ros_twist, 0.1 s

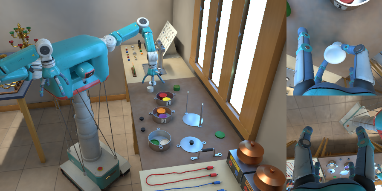R 314 -301 1162, 0 0 -100, 0 100 0, 126, tips 0 -73 123, 72 0 123, 0 72 123, -72 0 123. L 297 460 859, 0 1 -100, 62 -78 -1, 50, tips 0 32 123, 83 0 119, 0 -32 123, -76 0 121. Base. Camera 1340 -744 1761, -58 61 -54, 74 68 -3

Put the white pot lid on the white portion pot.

right_twist: {linear: {x: 0.000, y: 0.000, z: 0.000}, angular: {x: 0.00, y: 0.00, z: 0.00}}
right_gripper: {position: 0.126}
right_thumb: {thumb_x: 0.000, thumb_y: 0.000, thumb_z: 0.000}
right_index: {index_x: 0.000, index_y: 0.000, index_z: 0.000}
right_middle: {middle_x: 0.000, middle_y: 0.000, middle_z: 0.000}
right_ring: {ring_x: 0.000, ring_y: 0.000, ring_z: 0.000}
left_twist: {linear: {x: -0.041, y: -0.024, z: -0.042}, angular: {x: -0.03, y: -0.03, z: 0.28}}
left_gripper: {position: 0.035}
left_thumb: {thumb_x: 0.000, thumb_y: 0.000, thumb_z: 0.000}
left_index: {index_x: 0.000, index_y: 0.000, index_z: 0.000}
left_middle: {middle_x: 0.000, middle_y: 0.000, middle_z: 0.000}
left_ring: {ring_x: 0.000, ring_y: 0.000, ring_z: 0.000}
cmd_vel: {linear: {x: 0.000, y: 0.000}, angular: {z: 0.00}}
